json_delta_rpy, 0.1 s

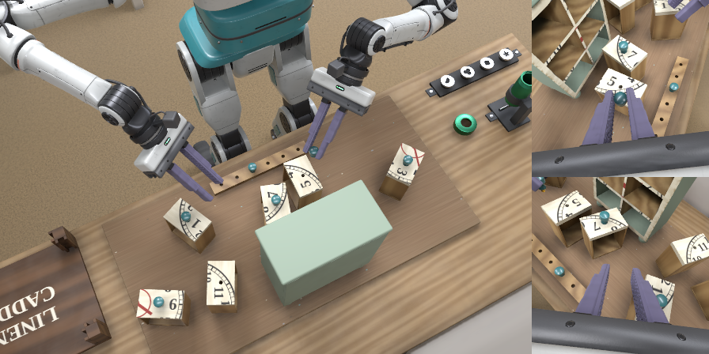R 445 -292 155, 55 39 -74, 61 -79 4, 35. L 466 -55 163, 37 -58 -73, -84 -54 0, 20. Base. Camera 888 -368 1147, -38 18 -91, 44 90 -1

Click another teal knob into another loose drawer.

{"right": {"position": {"x": -14.4, "y": 18.3, "z": -11.3}, "rotation": {"roll": 0.8, "pitch": 0.3, "yaw": 3.4}}, "left": {"grip": 0.00}}
